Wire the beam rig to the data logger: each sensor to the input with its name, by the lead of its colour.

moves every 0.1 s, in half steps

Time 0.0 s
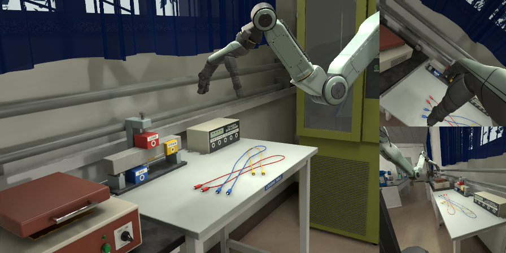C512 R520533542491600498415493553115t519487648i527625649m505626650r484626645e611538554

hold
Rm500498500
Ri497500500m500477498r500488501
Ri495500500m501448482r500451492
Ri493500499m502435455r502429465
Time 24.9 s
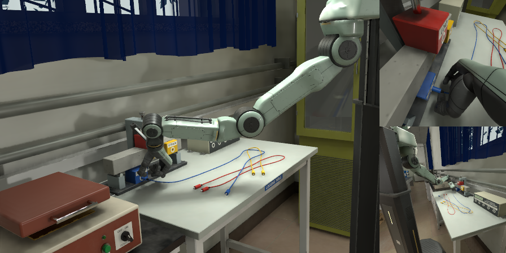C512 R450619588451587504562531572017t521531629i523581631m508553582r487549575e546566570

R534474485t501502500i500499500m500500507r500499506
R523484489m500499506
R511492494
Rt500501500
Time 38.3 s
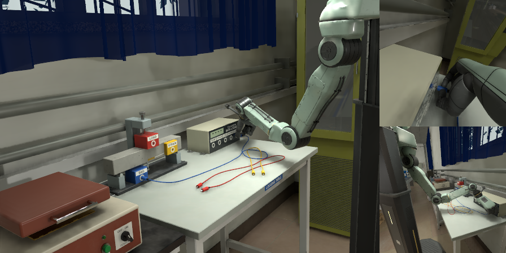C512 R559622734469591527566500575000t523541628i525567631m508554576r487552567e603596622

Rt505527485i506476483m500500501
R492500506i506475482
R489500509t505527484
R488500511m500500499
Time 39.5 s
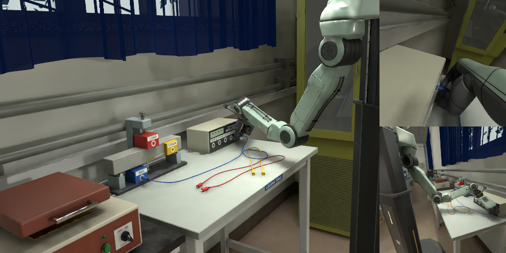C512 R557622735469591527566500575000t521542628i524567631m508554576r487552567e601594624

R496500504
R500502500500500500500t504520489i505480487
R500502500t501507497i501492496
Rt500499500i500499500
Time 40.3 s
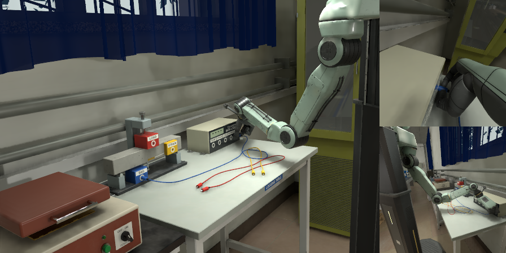C512 R557622735469591527566500575002t521540629i524569632m508554576r487552567e602595623

R511496491t500493500i499509499m500499504r500498504
R518486486t501489500i499513498m500498508r500497507
R527474478t501494500i499509499m500498509r500497509
R532464475t501499500i499503500m500499508r500498507
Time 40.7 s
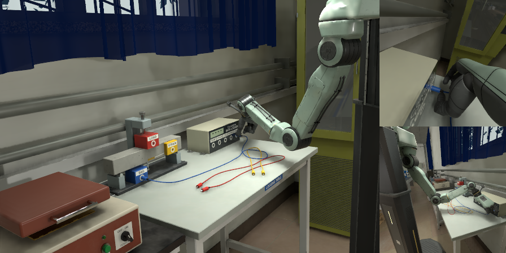C512 R562618731469591527566500575016t522531628i523581630m508552584r487549575e604597621

R527470478m499500506r500499505
R516482488t500502500i500498500r500500503
R507492495m500501502r500500502
Rm500501501
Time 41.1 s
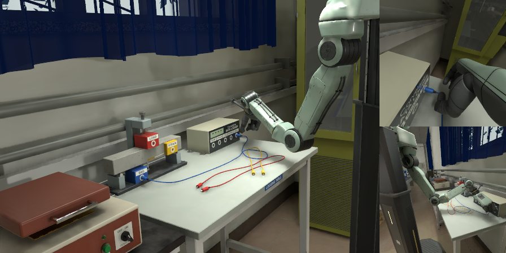C512 R565614728469591527566500575013t522533628i523579630m508552589r487548579e606598619

Rr500500501
Rm500500501
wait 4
Re501494499
Re504486496
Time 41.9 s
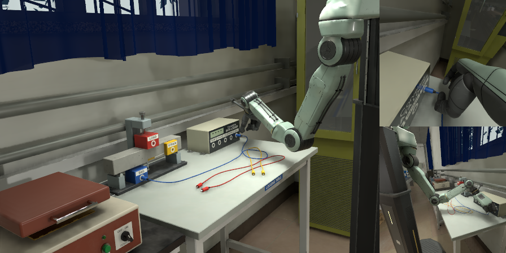C512 R565614728469591527566500575013t522534628i523579630m508552590r487548580e606597619

Re504482493
R501502499e505480491
Re505476491
Re505470491
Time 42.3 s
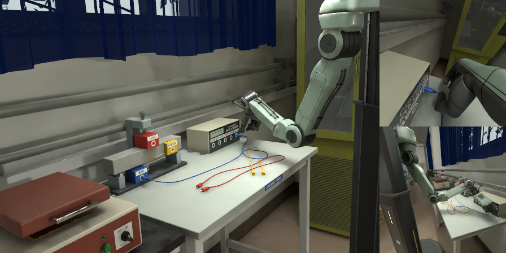C512 R565614728469591527566501575013t522534628i523579630m508552590r487548580e607593618

Re505468491
Re505466491
R500502500e505464491
Re505464491
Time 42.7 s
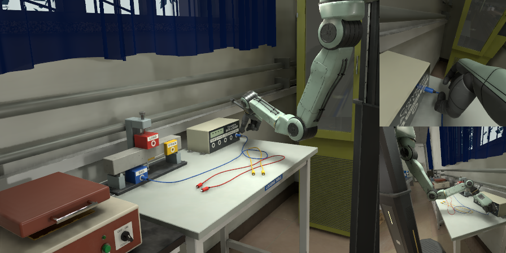C512 R565614728469591527566501575013t522534628i523579630m508552590r487548580e608585616

Re504464493
Re504464493
Re502464494
Re502464494
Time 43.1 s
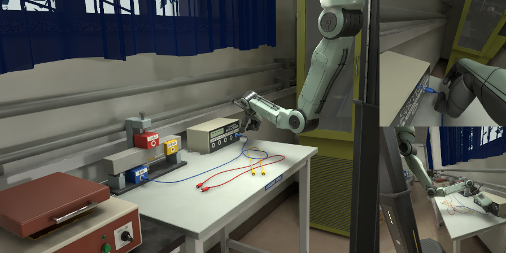C512 R565614728469591527566500575013t522534628i523579630m508552590r487548580e609577614

R501500499e502462494
Re503462497
Re501466499
R500498500e501472499
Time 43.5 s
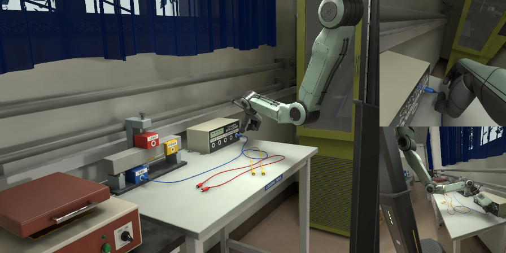C512 R565614728469591527566501575013t522534628i523579630m508552590r487548580e609569613

Re500478500
Re500484500
hold
Re500492500
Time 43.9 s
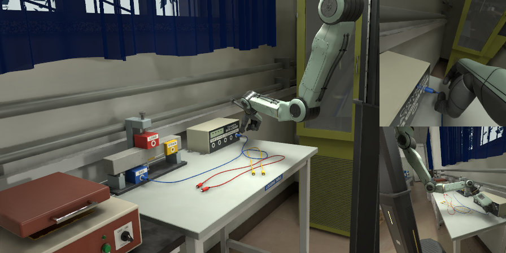C512 R565614728469591527566500575013t522534628i523579630m508552590r487548580e609565613

hold
hold
hold
R501498499t500499500i500501500
R504498496500496500500t500498500i500502500
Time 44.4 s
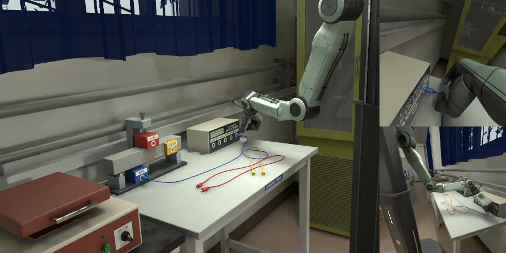C512 R565614728469591527566500575013t522534628i523579630m508552590r487548580e609564613

R507496493500490500500
R511494488501484499500
R514494481504476498500
R514494472505470497500
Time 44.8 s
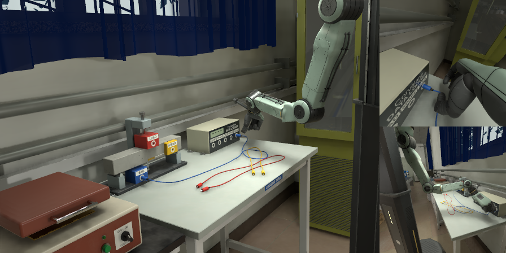C512 R567613725467591524556499583016t522532628i523581630m508552590r487548580e613567609

R512492465507466495500
R509492463508466497500
R506492460508466497500
R503492457508466497500
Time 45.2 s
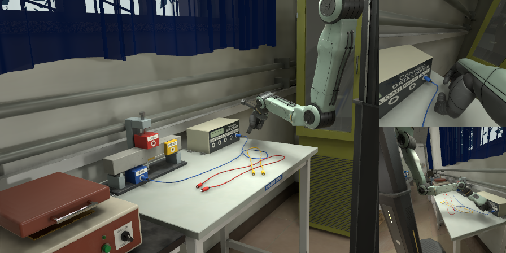C512 R569612717464591520532492594016t522532628i523581630m508552590r487548580e620570598

R502494456510466498500
R500496457511466499500
R499496456511466499500
R497494455511466499500
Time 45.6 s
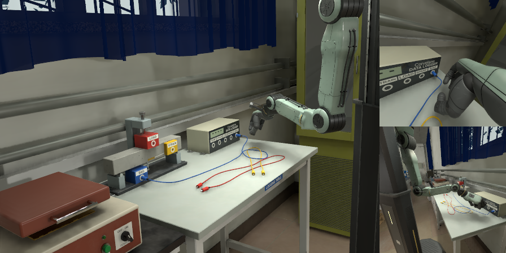C512 R569610707461590518506484598016t522532628i523581630m508552590r487548580e626572588

R497496455510466501500
R496496454510466501500
R493496454510466501500
R493498454509464502500
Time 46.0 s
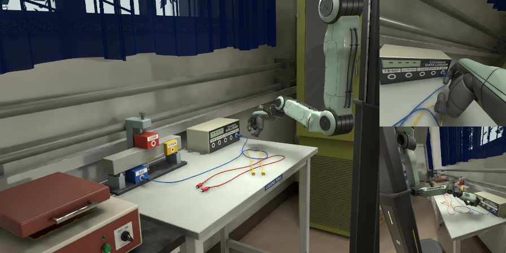C512 R568609696457589514480475595016t522532628i523581630m508552590r487548580e629572579

R493498454506464502500
R494500452506464502500
R491500452504464504500
R490502451503464503500
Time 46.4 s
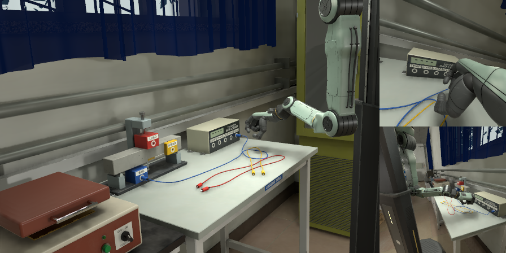C512 R566609686452588507456470585016t522532628i523581630m508552590r487548580e630572575

R490502451501464501500
R490502451500464503500
R488504450499464501500
R487504451497464500500
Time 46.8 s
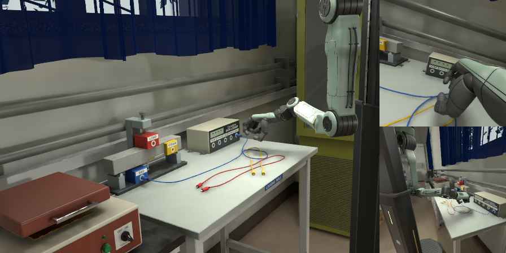C512 R564609675451587497438467571016t522532628i523581630m508552590r487548580e630572575

R487504451496462499500
R487506451496462496500
R487508451496464496500
R486508450494464495500
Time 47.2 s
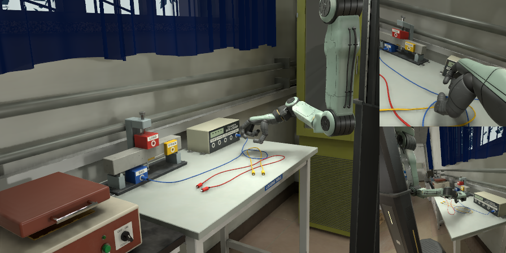C512 R560610662456588481418470549016t522532628i523581630m508552590r487548580e629572578

R486508450493464493500
R484508451492464491500
R484510451494464489500
R483512450494466489500
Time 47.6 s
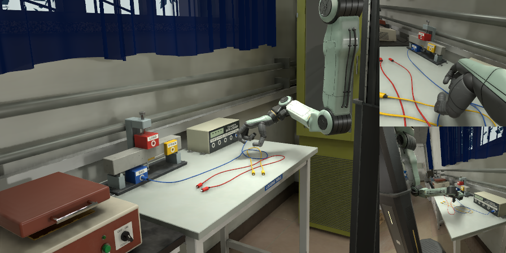C512 R558612650469589467406477526016t522532628i523581630m508552590r487548580e628572584

R483510450495466488500
R484510449495466488500
R484512449496466486500
R481512449498466487500
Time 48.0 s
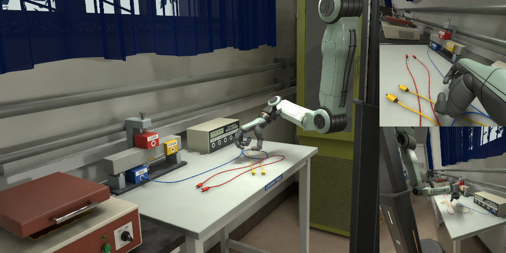C512 R555614639487590458401486501016t522532628i523581630m508552590r487548580e625572588

R483512447498466487500
R484512446499468489500
R484514446501468487500
R487514448501470490500
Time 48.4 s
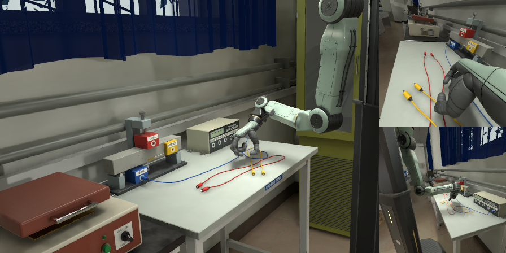C512 R552618626508590457403496475016t522532628i523581630m508552590r487548580e622571590

R489512453501474493500
R494510465501482496500
R496506478499488499500
R498502490
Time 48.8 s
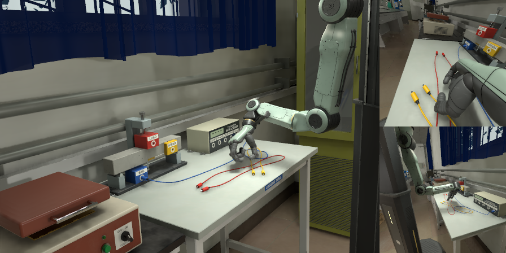C512 R550620619517590460408500461016t522532628i523581630m508552590r487548580e620571590

hold
R500500500
hold
hold
hold
